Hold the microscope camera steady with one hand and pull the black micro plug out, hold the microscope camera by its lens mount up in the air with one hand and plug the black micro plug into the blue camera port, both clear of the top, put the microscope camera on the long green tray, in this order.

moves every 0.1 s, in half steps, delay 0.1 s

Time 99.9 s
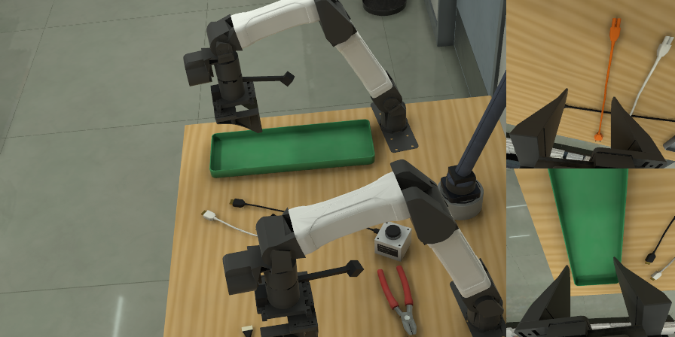C543 R467794599503600499515499401075 L489796454502600501515501401075

hold
L510500514502502508500
L528498538504506518494
L552496564504510532500
L568490584504514544496
L576492588502514550500
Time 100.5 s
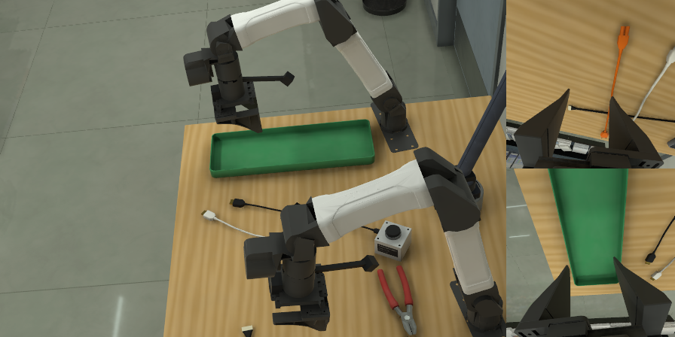C543 R467794599503600499515499401075 L495797461489599503510504401065

L582496584500514548496
L586502582500514546500
L588504584502514546496
L586504584502514546500
L584502584502514546494
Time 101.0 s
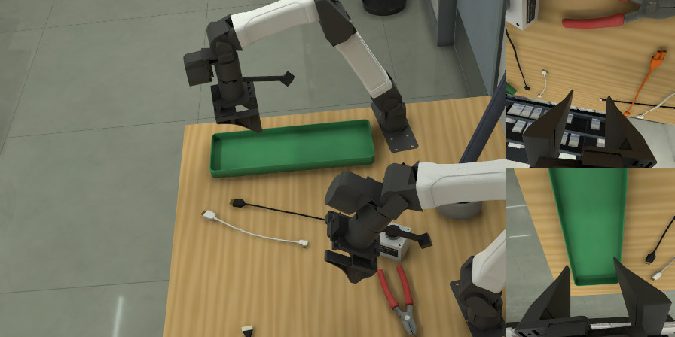C543 R467794599503600499515499401075 L513795482451587509494507400057

L586504584502514546500
L586506580500512544500
L584518580500510544500
L580534578498512546500
L566540562498510538500
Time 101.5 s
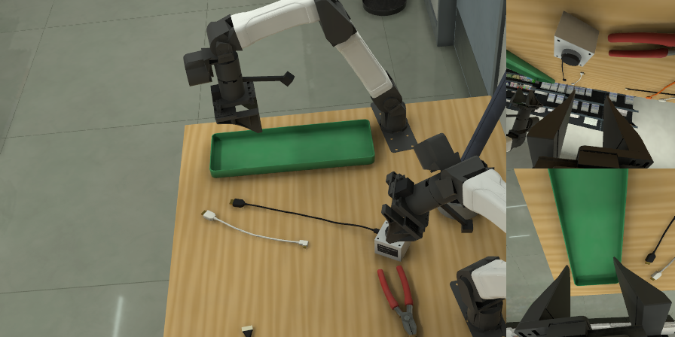C543 R467794599503600499515499401075 L534796505422560519478503402051

L546536540498508528500
L524526518498502516500
L514518504
hold
hold
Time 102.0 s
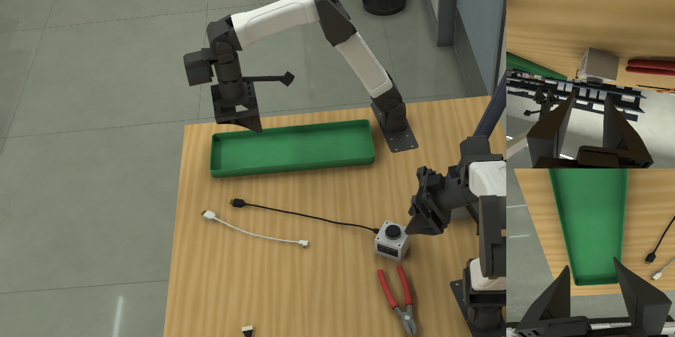C543 R467794599503600499515499401075 L540801512416549523474501403051

hold
L498506496
L490512496500498500500
L480518496502498500500
L468532496
L460538498500496500500
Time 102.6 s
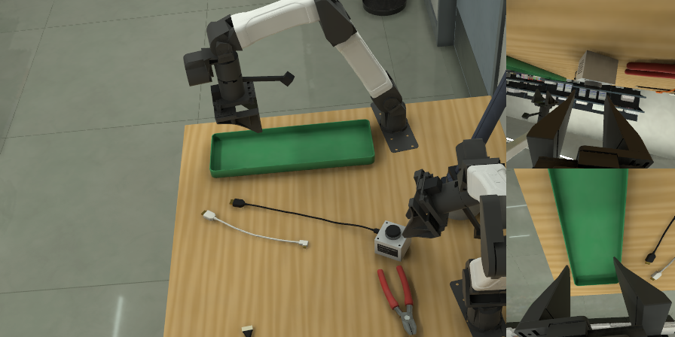C543 R467794599503600499515499401075 L538803511416550522475501403051

L466536500
L474524500
L486516498
L494512496496502500500
hold
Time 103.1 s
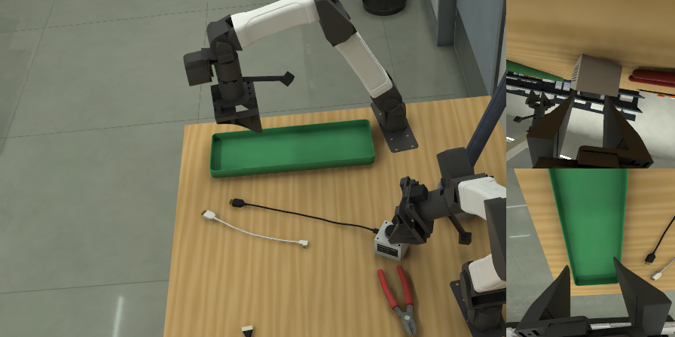C543 R467794599503600499515499401075 L532808512415549521477502403051

hold
L504516490494502498460
L504520488492502496460
L504520486492502496462
hold
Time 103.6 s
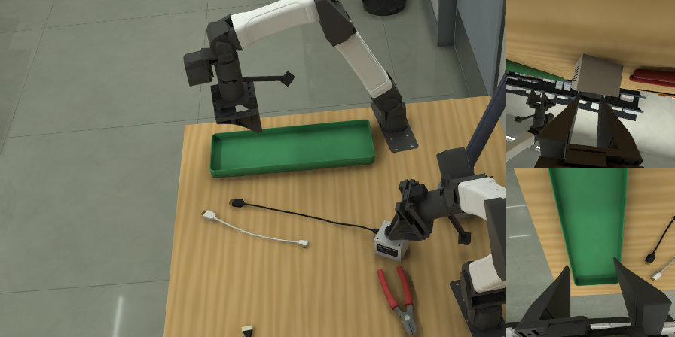C543 R467794599503600499515499401075 L532807512415548521477502403033

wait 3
L488490494498512500500
L472464500504522502500
L454450500508536506500
L442448506508548510500
L434462504506554512500
L432474504502556512500
